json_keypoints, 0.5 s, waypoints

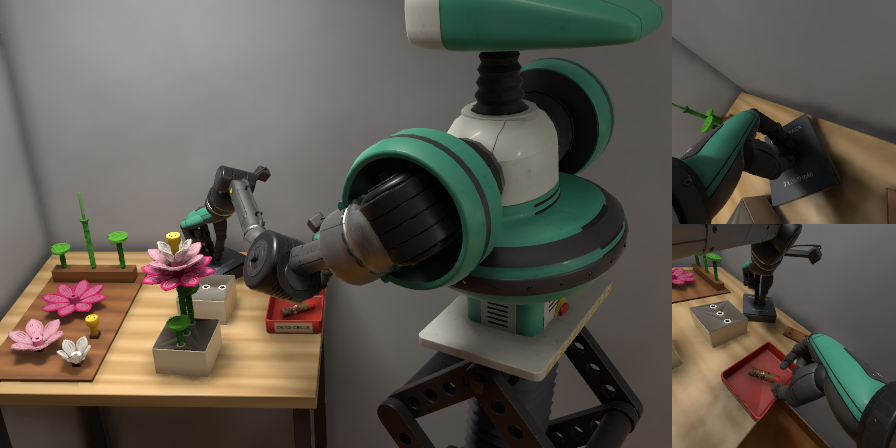R 377 5 79, 25 24 -94, 84 -53 9, 13, tips 15 27 125, 15 66 126, 6 43 74, -10 40 66, -22 39 60. L 658 1 48, 0 -1 -100, -100 -4 1, 9, tips 14 -32 125, 25 -55 126, 7 -57 125, -10 -43 57, -21 -42 51. Base. Camera -362 885 800, 54 -70 -46, -80 -61 -2
{"right": {"points": [346.3, -24.3, 191.6, 362.9, 13.8, 77.9, 390.5, -3.7, 80.7], "thumb": [15.1, 26.8, 124.6], "index": [14.9, 66.0, 125.5], "middle": [6.3, 43.2, 73.7], "ring": [-9.7, 40.0, 65.7], "little": [-21.6, 39.4, 59.6]}, "left": {"points": [659.0, 2.1, 167.8, 644.0, -0.1, 47.9, 672.9, 1.2, 47.8], "thumb": [14.2, -31.9, 124.8], "index": [24.6, -55.0, 125.7], "middle": [6.9, -56.8, 125.2], "ring": [-10.0, -42.6, 56.5], "little": [-21.4, -42.0, 51.1]}, "base": [0.0, 0.0, 0.000]}

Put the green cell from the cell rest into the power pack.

{"right": {"points": [345.9, -24.2, 191.8, 362.7, 13.8, 78.1, 390.0, -3.6, 81.0], "thumb": [15.0, 27.1, 124.6], "index": [14.8, 65.4, 125.4], "middle": [6.2, 43.3, 74.0], "ring": [-9.7, 40.0, 65.6], "little": [-21.2, 39.5, 59.1]}, "left": {"points": [658.4, 1.7, 173.7, 648.3, -0.5, 53.8, 668.3, 0.4, 53.7], "thumb": [16.2, -48.8, 119.7], "index": [22.7, -47.5, 123.0], "middle": [6.1, -49.8, 122.0], "ring": [-10.1, -42.7, 56.3], "little": [-21.0, -42.1, 51.0]}, "base": [-0.1, 0.0, 0.000]}
